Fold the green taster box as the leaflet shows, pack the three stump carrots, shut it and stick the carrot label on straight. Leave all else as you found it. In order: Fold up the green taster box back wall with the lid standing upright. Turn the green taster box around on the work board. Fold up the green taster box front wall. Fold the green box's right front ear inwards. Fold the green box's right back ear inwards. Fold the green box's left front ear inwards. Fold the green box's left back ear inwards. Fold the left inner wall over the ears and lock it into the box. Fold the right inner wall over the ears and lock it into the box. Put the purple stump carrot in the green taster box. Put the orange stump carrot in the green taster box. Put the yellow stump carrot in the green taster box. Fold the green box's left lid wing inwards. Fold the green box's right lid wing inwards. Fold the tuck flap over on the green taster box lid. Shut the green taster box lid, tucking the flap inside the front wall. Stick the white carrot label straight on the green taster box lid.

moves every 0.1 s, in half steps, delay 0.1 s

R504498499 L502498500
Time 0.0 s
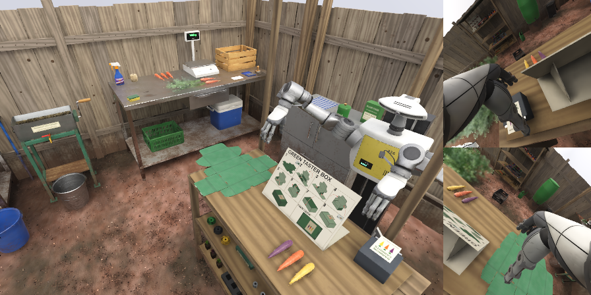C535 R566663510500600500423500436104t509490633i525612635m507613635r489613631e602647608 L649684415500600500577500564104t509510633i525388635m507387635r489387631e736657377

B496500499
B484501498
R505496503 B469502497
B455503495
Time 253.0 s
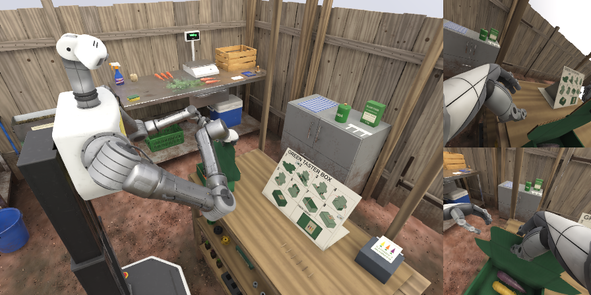C535 R505680518477590536585500553000t517543633i525557635m504555635r489553631e495666402 L501696560541547422411501454047t513481634i525418635m506417635r488417631e381676544

Rt504538479 L501498496
Rt504538479 L502498479500502500500
Rt504538479 L505498462500504500500
Rt503538479 L506500454498504500500
Rt503538479 L502500455500504500500
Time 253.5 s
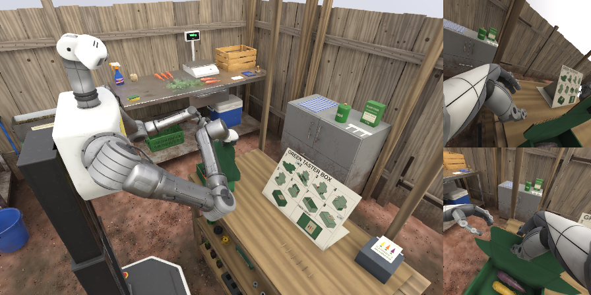C535 R504680518477590536585500553000t517543633i525557635m504555635r489553631e495666402 L501697557539547421410500455047t513481634i525418635m506417635r488417631e381677543

Rt503538479 L483498464500504500500
Rt503538479 L463496474
Rt503538479 L452496474
Rt503538479 L453498468
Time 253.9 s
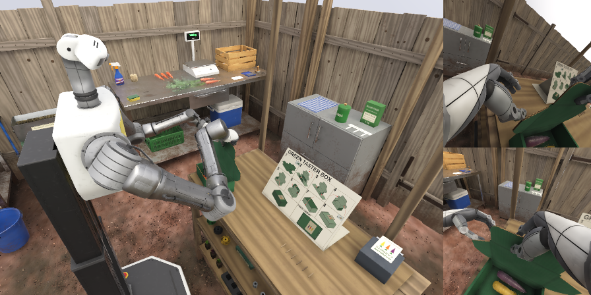C535 R504680518477590536585500553000t517543634i525557635m504555635r489553631e495666402 L498697550538547420409500458046t514480634i525418635m506417635r488417631e376679541

Rt503538479 L466498462t500502500
Rt503538479 L480498457t499505500
Rt502538479 L494496454
Rt502538479i495477488 L501496453t499503500i500501500m500502500r500502500
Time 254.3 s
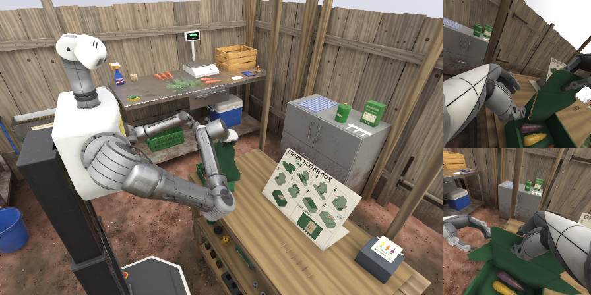C535 R504680518477590536585500553000t517543634i525557635m504555635r489553631e495666402 L491696543538547420410500457044t514477634i525418635m506417635r488417631e368681537

Rt502538479 L509496451t500498500m500501500
Rt502538479 L516496452t501489499i499505500m500503500r500505500
Rt502538479 L519498460t502476495i499512498m500506498
Rt502538479 L522498465t502472493i499515497m500508498r500504500
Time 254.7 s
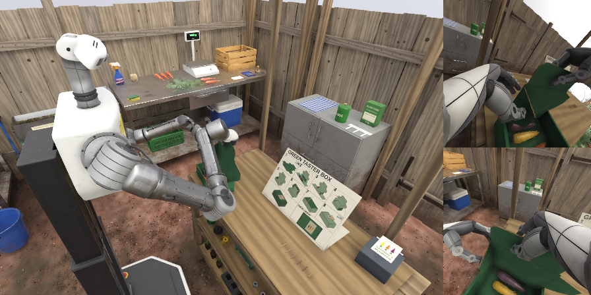C535 R504680518477590536585500553000t517543634i525557635m504555635r489553631e495666402 L492696534537547420409500458042t514477634i525419635m506418635r488419631e368684533

Rt502538479 L520498474t503470489i499517495m500510497r500504500
Rt501538479 L519498480t500485495i499507499m500505499
Rt501538479r500493497 L515500485t499490497i499508499m500506500r500505500
Rt501538479 L512500488t498494499i499508499m500505500r500506500
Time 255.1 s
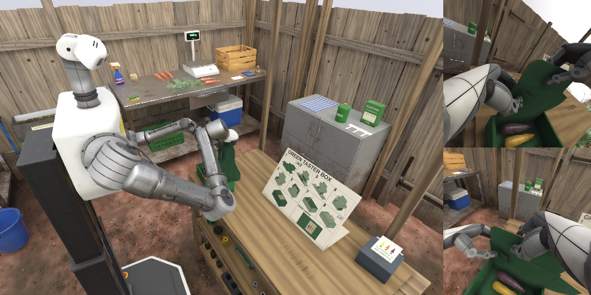C535 R505680518477590536585500553000t517543634i525557635m504555635r489553631e495666402 L496696528537547420409500458005t519452628i524434632m506429633r488424631e371686531

Rt501538479i495476487m502488493 L510500490t499491497i500510497m500506499r500506500
Rt501538479 L510502488t499487496i500510497m500505499r500505500
Rt501538479m501489494 L508504486t499484494i500510497m500504499r500504500
Rt501538479m497494497 Lt500483493i499511496m500504499r500503500
